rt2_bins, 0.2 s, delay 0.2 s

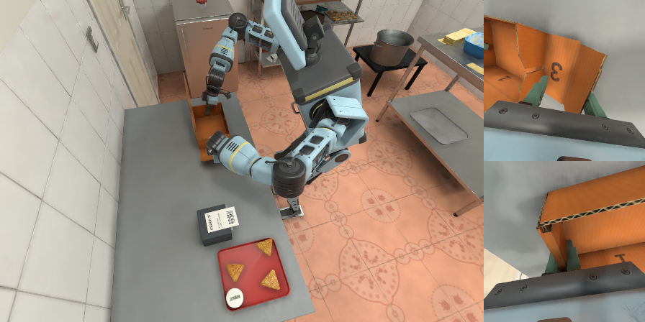R 550 -147 35, 34 3 -94, -11 99 -1, 9. L 510 172 58, 6 -46 -89, -9 88 -46, 60. Base. Camera 476 850 911, -7 -59 -81, -99 12 -1

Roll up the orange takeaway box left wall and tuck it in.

0 128 128 128 128 128 128 255 130 112 144 143 123 131 116 128 128 128
